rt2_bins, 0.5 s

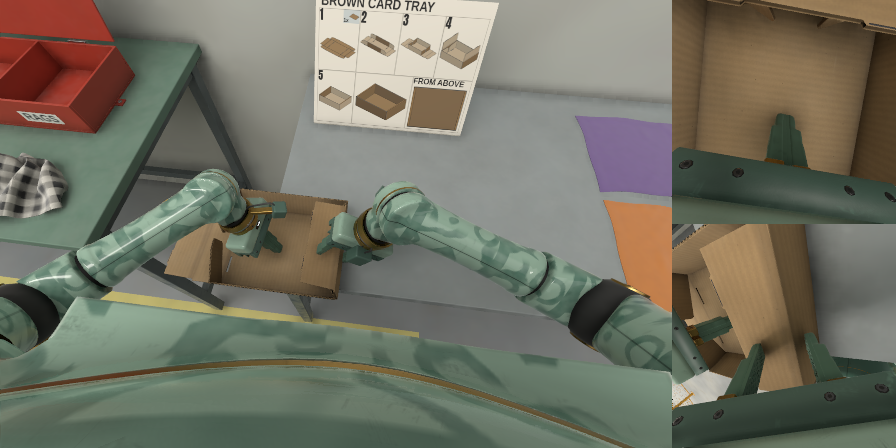R 325 35 853, 0 48 -87, -1 -87 -48, 49. L 343 172 797, -1 -34 -94, -100 9 -2, 0. Base. Head 7 63. Camera 112 7 1400, 45 5 -89, 12 -99 0

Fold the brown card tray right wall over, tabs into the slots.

0 128 122 127 129 130 128 131 128 128 128 128 128 128 255 128 128 128 128 128
